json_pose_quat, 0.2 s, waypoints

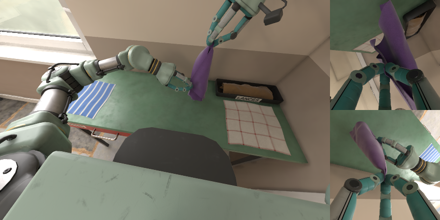R 497 -72 1075, 0 42 -91, -3 91 42, 0, tips 0 -10 148, 4 4 149, -6 5 148. L 467 -27 898, 0 -88 -47, 100 0 0, 0, tips 0 9 149, 6 -3 148, -7 -5 149. Base. Head 10 56. Camera 96 12 1243, 55 10 -83, 17 -99 0
{"right": {"position": [0.497, -0.072, 1.075], "rotation": [0.003, -0.016, 0.976, 0.215], "gripper": 0.000, "thumb": [0.000, -0.010, 0.148], "index": [0.004, 0.004, 0.149], "middle": [-0.006, 0.005, 0.148]}, "left": {"position": [0.467, -0.027, 0.898], "rotation": [0.364, 0.606, 0.606, -0.364], "gripper": 0.000, "thumb": [0.000, 0.009, 0.149], "index": [0.006, -0.003, 0.148], "middle": [-0.007, -0.005, 0.149]}, "base": [0.000, 0.000, 0.000], "head": [0.173, 0.976]}

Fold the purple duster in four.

{"right": {"gripper": 0.049, "thumb": [0.000, 0.024, 0.124], "index": [-0.034, -0.019, 0.108], "middle": [0.031, -0.018, 0.111]}, "left": {"position": [0.468, -0.027, 0.898], "gripper": 0.052, "thumb": [0.000, -0.026, 0.123], "index": [-0.033, 0.019, 0.108], "middle": [0.033, 0.019, 0.108]}}
